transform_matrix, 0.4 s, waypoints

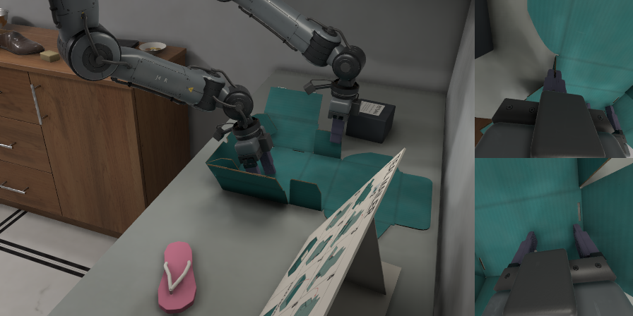R 366 -28 19, 35 -5 -94, -15 -99 0, 75. L 534 134 65, -4 0 -100, -18 -98 0, 2. Base. Camera 478 -994 670, -16 84 -52, 98 19 0
right matrix: 0.926 -0.148 0.348 0.366 -0.139 -0.989 -0.051 -0.028 0.352 -0.001 -0.936 0.019; gripper: 0.075
left matrix: 0.984 -0.177 -0.035 0.534 -0.177 -0.984 0.004 0.134 -0.035 0.002 -0.999 0.065; gripper: 0.002
base: 0.000 0.000 0.000

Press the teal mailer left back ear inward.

right matrix: 0.929 -0.136 0.345 0.359 -0.128 -0.991 -0.045 -0.032 0.348 -0.002 -0.938 0.003
left matrix: 0.984 -0.176 -0.022 0.519 -0.176 -0.984 0.005 0.135 -0.022 -0.001 -1.000 0.072; gripper: 0.004
